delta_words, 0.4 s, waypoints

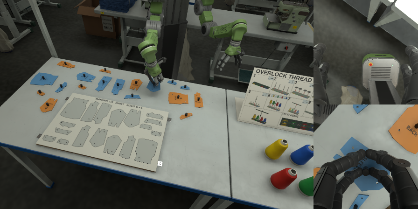R 42 747 846, 22 96 16, 59 0 -81, 0, tips 18 -6 146, 18 7 146, -18 12 147, -18 -12 147. L 526 741 1018, 6 98 -17, -94 0 -34, 126, tips 18 74 147, 18 -74 147, -18 -74 147, -18 74 147. Base. Camera 826, 4 75 66, 100 -6 0

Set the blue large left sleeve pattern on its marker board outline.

R left 27 near 28 ccw 22t500502499i500496498m500493498r500507498 L away 1 B500500500
